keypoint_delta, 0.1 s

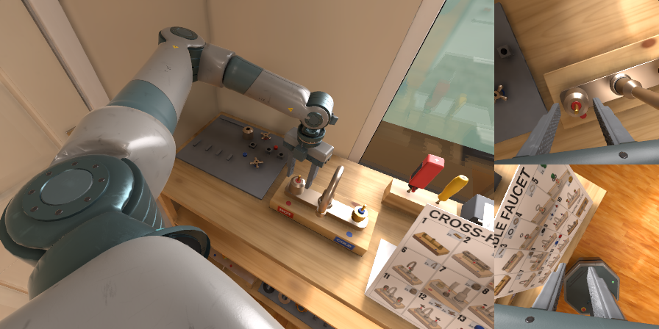R 487 399 -5, 0 100 0, -21 0 -98, 40. L 165 580 458, 1 100 0, 73 -1 -68, 60. Base. Head 47 48. Camera 706, 0 75 67, 100 0 0

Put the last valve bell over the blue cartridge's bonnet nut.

R500500500 L491462519501499501497499497 B500500500
